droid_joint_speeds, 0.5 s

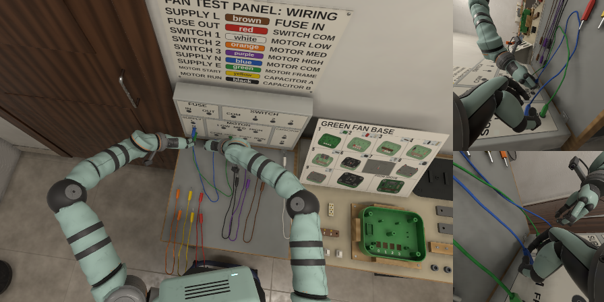R joints 108 21 -105 59 123 -24 -43, 655 101 54, 50 0 -87, 0 100 0, 1, tips 14 29 90, 15 47 92, 6 39 52. L joints 116 67 -128 88 14 29 31, 634 205 104, 54 -14 -83, 0 99 -17, 10, tips 14 -23 91, 14 -56 92, 5 -36 62. Torso joints 175. Base. Camera 223 -11 1146, 35 5 -93, 14 -99 0

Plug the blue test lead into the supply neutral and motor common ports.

[-0.03, -0.03, 0.03, -0.05, 0.01, -0.02, -0.03, 1.00, 0.000, 0.000, 0.000, 0.000, 0.000, 0.000, 0.000, 0.000, 0.000, 0.00, 0.00, 0.00, 0.00, 0.00, 0.00, 0.00, 0.87, 0.000, 0.000, 0.000, 0.000, 0.000, 0.000, 0.000, 0.000, 0.000, 0.000, 0.000, 0.000, 0.000]
